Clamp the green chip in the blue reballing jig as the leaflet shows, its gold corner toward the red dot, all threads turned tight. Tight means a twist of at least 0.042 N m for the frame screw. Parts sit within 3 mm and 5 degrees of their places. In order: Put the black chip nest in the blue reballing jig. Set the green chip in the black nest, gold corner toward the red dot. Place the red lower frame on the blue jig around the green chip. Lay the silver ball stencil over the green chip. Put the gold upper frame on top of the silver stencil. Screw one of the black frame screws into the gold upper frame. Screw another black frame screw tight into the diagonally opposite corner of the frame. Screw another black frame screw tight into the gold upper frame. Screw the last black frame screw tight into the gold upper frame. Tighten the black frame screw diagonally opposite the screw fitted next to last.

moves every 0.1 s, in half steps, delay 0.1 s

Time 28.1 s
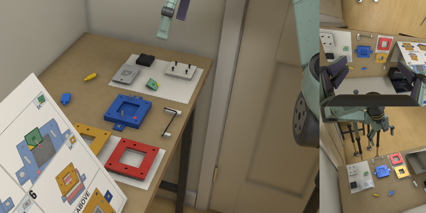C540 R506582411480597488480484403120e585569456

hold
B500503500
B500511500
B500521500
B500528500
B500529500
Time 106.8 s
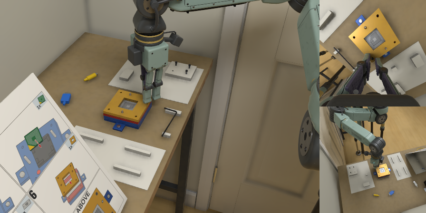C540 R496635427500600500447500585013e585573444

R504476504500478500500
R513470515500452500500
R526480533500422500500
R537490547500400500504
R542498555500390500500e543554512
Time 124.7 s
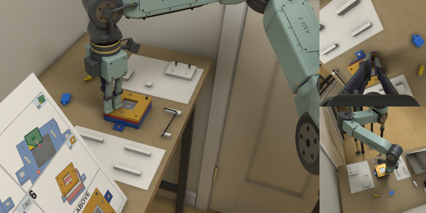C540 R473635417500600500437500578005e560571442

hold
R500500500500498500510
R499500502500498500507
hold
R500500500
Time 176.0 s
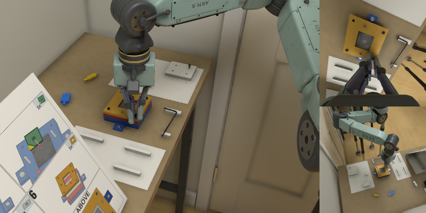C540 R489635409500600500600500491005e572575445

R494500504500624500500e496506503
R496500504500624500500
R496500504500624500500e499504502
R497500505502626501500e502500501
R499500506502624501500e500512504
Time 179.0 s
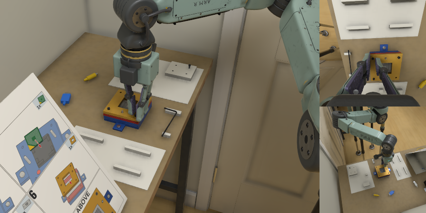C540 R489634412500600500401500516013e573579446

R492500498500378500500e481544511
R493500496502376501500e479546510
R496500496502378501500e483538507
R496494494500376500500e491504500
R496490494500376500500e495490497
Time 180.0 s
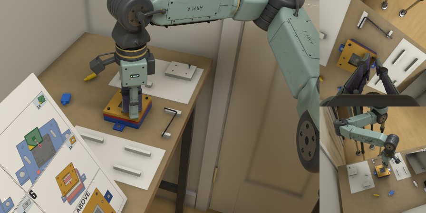C540 R487633409500600500542500409013e568587448

R506510496500378500500
R506510496500378500500e504508502
R505504498500376500500e504498500
R507500499500380500500
R506500501500380500500e506500501
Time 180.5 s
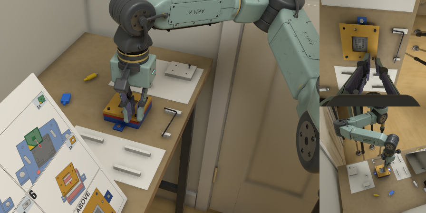C540 R488635408500600500599500484013e569587448

R505502503500378500500
R507500504500376500500e507494499
R505502503498376499500e507494499
R504502506500378500500
R501502507500376500500
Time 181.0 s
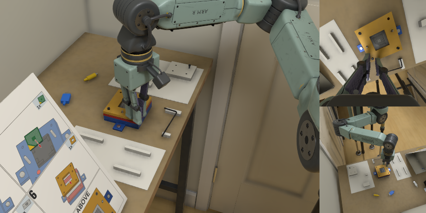C540 R490635409500600500561500579013e571587449

R501502507500386500487
R500502504500426500500
hold
hold
R500500500502500501500
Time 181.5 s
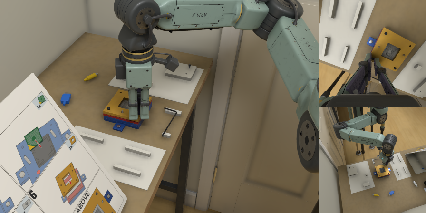C540 R491635410500600500489501599006e570594450

hold
R498500499500508500500
R499500497500548500500
R498500495500592500500
R496500494500620500500
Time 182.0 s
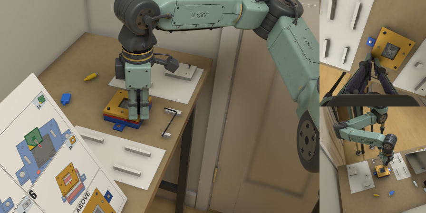C540 R491635410500600500500500600005e570592449

R496500494500624500500
R496500496500622500500e509454491
R496500496500622500500
R495500497500622500500
R494500499500622500500
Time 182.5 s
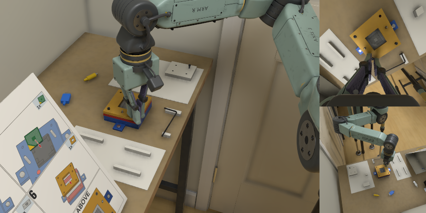C540 R489635409500600500592500539005e571580447

R493500501502624501500
R493500501502622501500e497488496
R494500504500622500500
R494500504499624502500e498510504
R496500504502626501500e500500500
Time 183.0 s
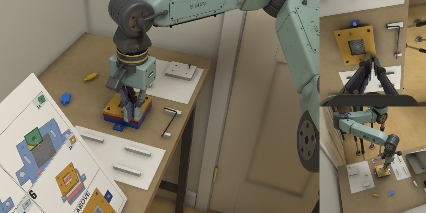C540 R488635409500600500584500446005e571575445

R497500505502624501500e499506502
R499500506500624500500e503498499
R499500506500616500500e502502501
R500500504500590500500e500512504
R501500503500562500500
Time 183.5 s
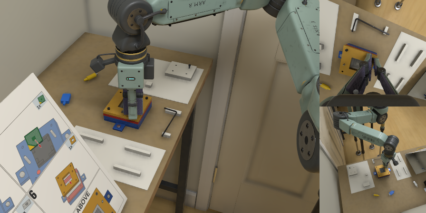C540 R487635410500600500492500400005e571576445

R501500503500546500500
R500500500500482500500
hold
hold
R500500500
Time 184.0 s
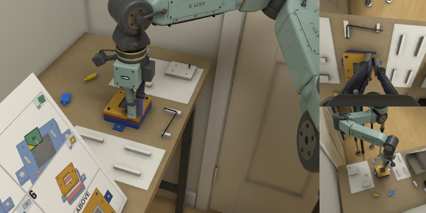C540 R487635410500600500476500403005e571578446

hold
R500500500500518500500
R501502503500554500500
R503502504500582500500e503498499
R503502504501590498500
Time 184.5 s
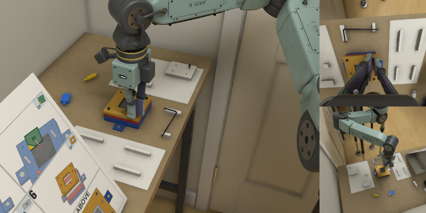C540 R487635411500600500455500411005e571576445

R503502504501592498500e504486496
R504502504500592500500e504502500
R505502503500592500500e505508503
R506502501500592500500e504500500
R504502500501592498500e505502503
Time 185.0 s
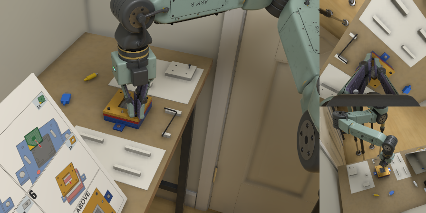C540 R488635412500600500402500479005e573576445

R504502500500590500500e504504502
R504502500500592500500
R505502498500594500500
R503502499501574498500
R503502499501538498500
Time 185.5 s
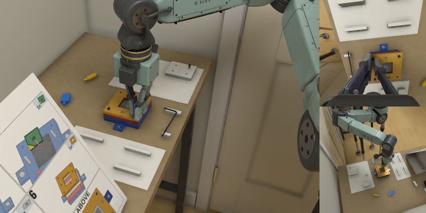C540 R490635411500600500415500552005e574571444

hold
R500502500500500500500
hold
R500502500500498500510
R500502500500498500508
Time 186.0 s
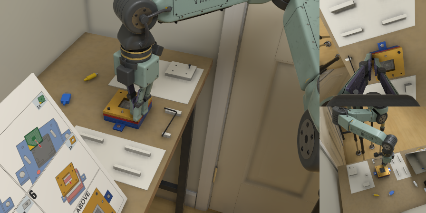C540 R490635411500600500418500557007e574571444

hold
hold
R501494503500496500500e500512504
R501480503500490500500e498532513
R510472521500468500500e510540516
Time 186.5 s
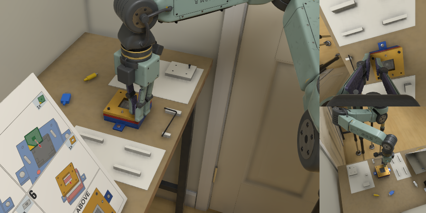C540 R490634411500600500417500555014e574571444

R524476546500438500500e530542515
R539488569500414500503
R546496579500402500500
R546500583501400498500e559522503
R547500586501396498500e559512498
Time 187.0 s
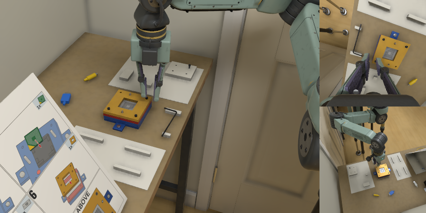C540 R499630428500600500401500485017e587584448

R546500583501398498500e558494491
R547500584500396500500e555504492
R547500584500396500500e552504490
R547500584500394500500e547502490
R547500584503396499500e540506491
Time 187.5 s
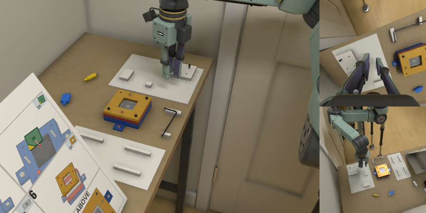C540 R511630449500600499451499413017e600584445

R547500584502398501500e539498488
R542504572500410500500e530498490
R534508562503424499500
R522514540503446499500
R514518525500470500500
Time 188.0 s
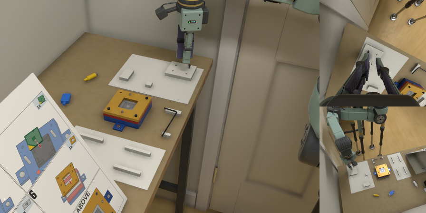C540 R520631466500600500517500401017e606585444

R507514513500488500500
R502508505
hold
hold
hold
R501510498
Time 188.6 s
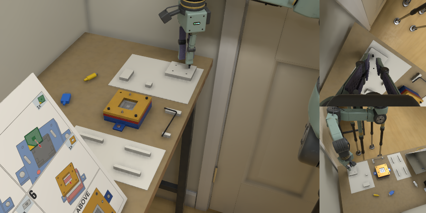C540 R522633468500600500525500403017e608588444

R501520498
R501524498
R500520500
hold
R500506500500500500483
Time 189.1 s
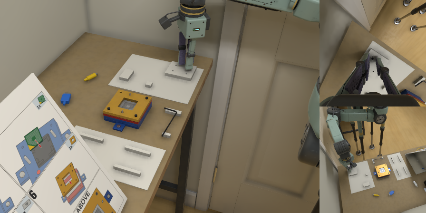C540 R522638468500600500525500403017e608590444

hold
R500500500
hold
hold
hold
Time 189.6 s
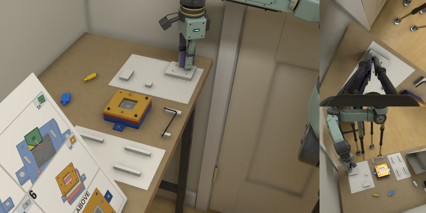C540 R522638468500600500525500403006e608590444

R500498500
R500484500
R498468499500494500500
R486454488500462500500e485472499
R470450476500428500500e474456498
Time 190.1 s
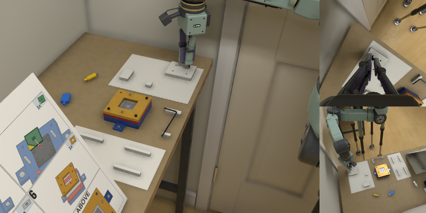C540 R521633467500600500535500406005e607587444

R453462461501404498500e460468505
R442480451500400500500e452492512
R434494445500396500500
R434498445500398500500e443496512
R434500445500398500500e443486507
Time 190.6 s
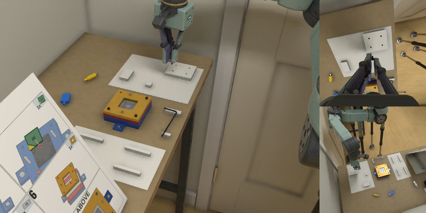C540 R506627455500600501595500467005e595583446

R436502445500400500500e441492506
R434500445499398502500
R432500444497396501500
R433500446500398500500e428508505
R436502448500402500500e436484495
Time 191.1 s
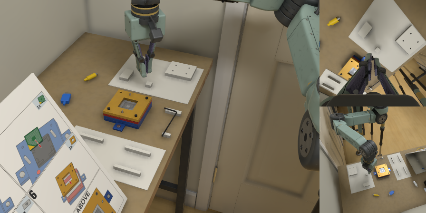C540 R491627442500600500589500546005e581584448

R444500452500412500500e445484493
R453500461499428502500
R470506474499452502500
R481512484500470500500
R492508494500488500500
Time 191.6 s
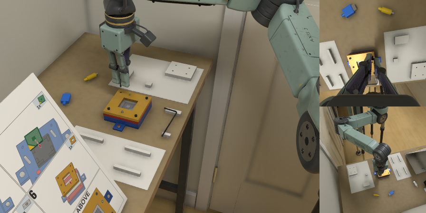C540 R479628433500600500545500589005e568583447

hold
hold
hold
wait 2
R503502499
R504506497
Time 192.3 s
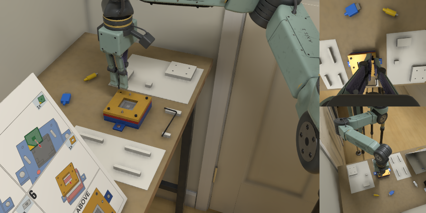C540 R479629432500600500542500591005e567584447

R505508498
R505508498
R504508500
R500510500
R500512500
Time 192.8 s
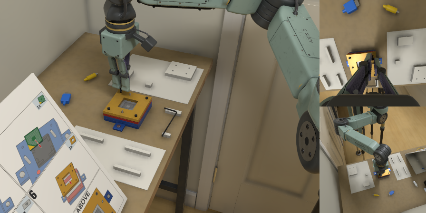C540 R480631432500600500542500591005e568585448

R500512500
R500510500
R500510500
R500510500
R500508500
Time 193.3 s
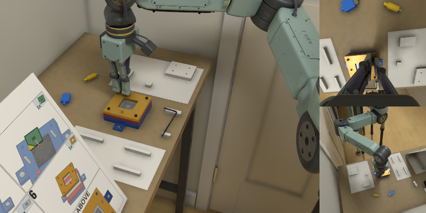C540 R480634432500600500542500591005e568586448

R500508500
R500506500
R500504500
hold
hold
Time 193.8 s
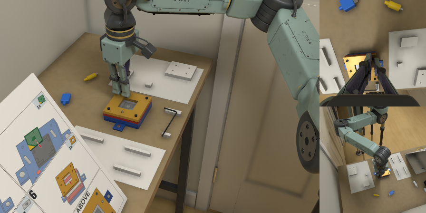C540 R480635432500600500542500591005e568587448

R499502497500546500500
R496502496500594500500
R494502495500620500500
R493502496500620500500
R492502498500622500500
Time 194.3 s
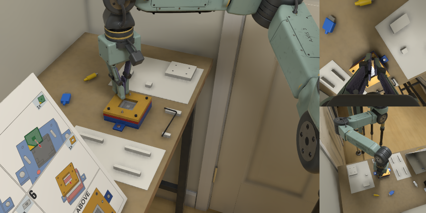C540 R479635431500600500592500540005e567582447

R494502499500622500500
R493502501500622500500
R492502503500622500500
R494502504500622500500e496488496
R496500504502618501500e496496498
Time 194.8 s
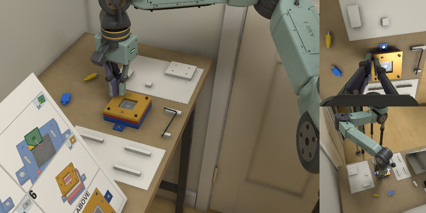C540 R477635431500600500585500447005e566576445

R495500506502620501500
R496500507500620500500e497502501
R498500508500622500500e499504502
R499500506502618501500e501506503
R501500507502620501500e502502501
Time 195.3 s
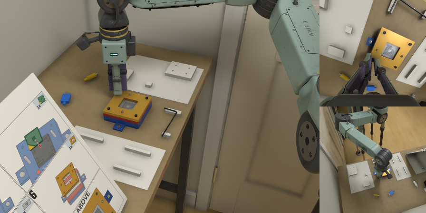C540 R476635432500600500485500401005e566576445

R504500506500622500500
R504500506500620500500e504500500
R506500505500622500500e506502501
R505500503500622500500e506500501
R506500501500620500500e505504503
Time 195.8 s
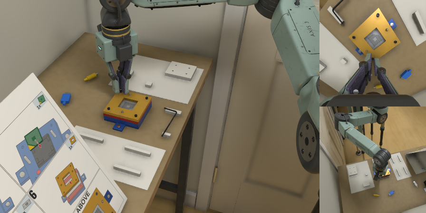C540 R477635434500600500410500456005e567576445

R506500501500620500500
R507500499500620500500e506500501
R506500496500622500500e506502501
R506500496500614500500
R504500497500574500500
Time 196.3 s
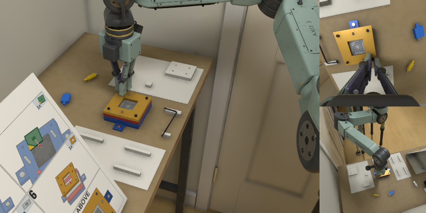C540 R479635434500600500418500557005e569576445

R501500498498528499500
R500500500
hold
R500500500500500500510
R500500500500502500507
